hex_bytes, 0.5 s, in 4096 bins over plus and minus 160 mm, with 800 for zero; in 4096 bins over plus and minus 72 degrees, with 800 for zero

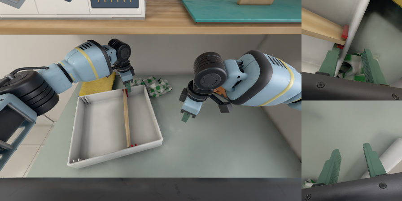R 142 388 233, -1 100 0, -49 0 -87, 40. L -125 444 437, 0 100 0, -40 0 91, 38. Base. Head 0 52. Camera 1279, 0 79 61, 100 0 0

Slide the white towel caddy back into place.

39F8778A68197DFB06AAC7B27AD80A7F37FB899A74800800800800800
